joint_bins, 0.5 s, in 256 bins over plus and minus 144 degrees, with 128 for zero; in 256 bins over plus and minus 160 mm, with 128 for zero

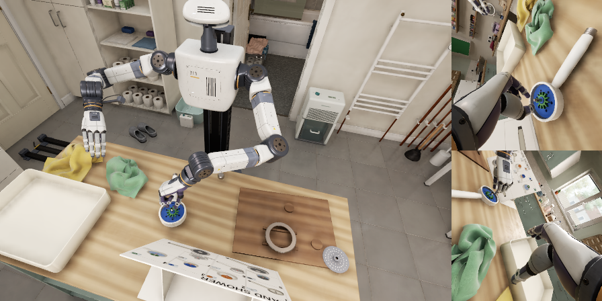R joints 35 69 -22 122 69 -58 -7, 540 -291 193, 40 -6 -91, 69 68 26, 96, tips 15 -12 123, 21 106 124, 4 106 125, -13 107 122, -28 104 102. L joints 63 26 -60 86 69 -61 -42, 641 36 80, 39 4 -92, -11 99 -1, 7, tips 15 -31 125, 15 -62 126, 6 -43 74, -10 -41 66, -21 -39 60. Torso joints 630. Base. Camera 1016 312 845, -67 -15 -73, -25 97 4

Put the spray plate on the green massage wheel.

128 128 128 128 128 128 128 255 128 128 128 128 128 128 128 128 128 128 128 128 128 128 128 128 128 128 128 128 128 128 0 128 126 128 129 133 128 128 128 128 128 128 128 128 128 128 128 128 128 128
